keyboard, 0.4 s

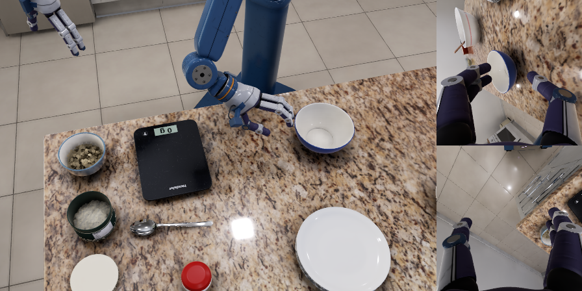R -399 698 812, 0 100 0, 85 0 -53, 126, tips 0 -75 146, 12 74 147, -12 74 147. L 145 794 613, 77 61 -16, -60 79 12, 61, tips 0 40 146, 12 -39 147, -12 -39 147. Camera 902, 1 82 57, 100 -1 0

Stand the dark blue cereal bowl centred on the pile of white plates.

L> d32 f11 w40 x15 thumb 0 -6 0 index 0 4 0 middle 0 4 0
